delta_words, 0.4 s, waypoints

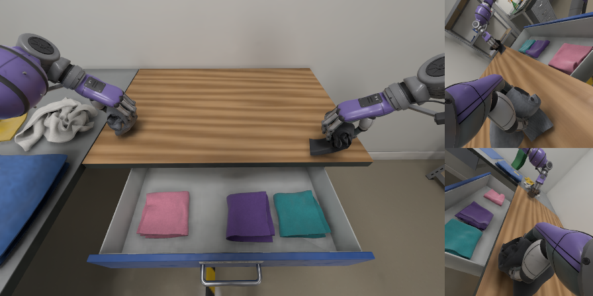R 330 367 353, -2 100 8, -98 -3 20, 29, tips 16 23 124, 21 68 126, 4 68 125, -13 63 122. L -318 368 438, 3 97 24, -99 -1 15, 27, tips 16 -26 124, 21 -68 125, 4 -68 125, -13 -64 122. Base. Head 0 50. Camera 1235, 0 77 64, 100 0 0

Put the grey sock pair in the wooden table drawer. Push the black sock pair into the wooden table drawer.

R left 6 up 34 near 6 tipaway 0 close 1t500501500i500500500m500500500r500500499 L right 10 up 33 near 16 ccw 2 close 1t500500500i500500500m500500500r500500500 B500500500 E500499
